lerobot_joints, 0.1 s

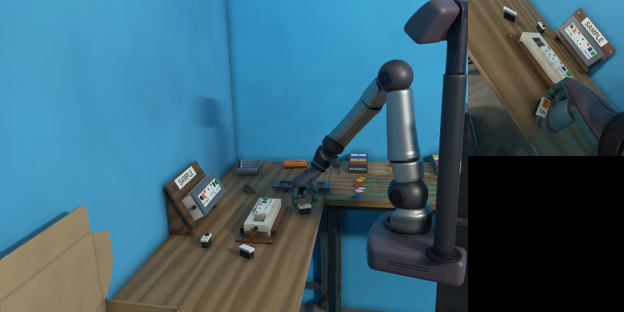R joints 25 9 -1 126 56 41 -106, 414 -52 834, 0 0 -100, 80 61 0, 25, tips 15 19 124, 15 75 125, 6 43 73, -10 40 65, -21 40 59. Torso joints 528. Base. Camera -152 1365 1465, 49 -83 -28, -87 -49 -7
{"j1.pos": 25.0, "j2.pos": 9.2, "j3.pos": -1.2, "j4.pos": 125.9, "j5.pos": 55.6, "j6.pos": 41.2, "j7.pos": -105.7, "grip.pos": 27, "thumb_x.pos": 15.0, "thumb_y.pos": 18.7, "thumb_z.pos": 124.2, "index_x.pos": 15.2, "index_y.pos": 75.1, "index_z.pos": 125.4, "middle_x.pos": 6.5, "middle_y.pos": 43.3, "middle_z.pos": 72.8, "ring_x.pos": -9.8, "ring_y.pos": 40.4, "ring_z.pos": 64.9, "little_x.pos": -21.3, "little_y.pos": 39.6, "little_z.pos": 58.6, "t1.pos": 528.4, "forward.pos": 0.0, "left.pos": 0.0, "turn_left.pos": 0.0}

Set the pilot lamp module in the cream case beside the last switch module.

{"j1.pos": 25.0, "j2.pos": 9.3, "j3.pos": -1.2, "j4.pos": 126.0, "j5.pos": 55.7, "j6.pos": 41.2, "j7.pos": -105.7, "grip.pos": 10, "thumb_x.pos": 16.0, "thumb_y.pos": 32.1, "thumb_z.pos": 122.1, "index_x.pos": 16.2, "index_y.pos": 61.9, "index_z.pos": 123.3, "middle_x.pos": 6.5, "middle_y.pos": 43.3, "middle_z.pos": 69.2, "ring_x.pos": -9.8, "ring_y.pos": 40.4, "ring_z.pos": 61.3, "little_x.pos": -21.2, "little_y.pos": 39.6, "little_z.pos": 56.0, "t1.pos": 528.4, "forward.pos": 0.0, "left.pos": -0.1, "turn_left.pos": 0.0}
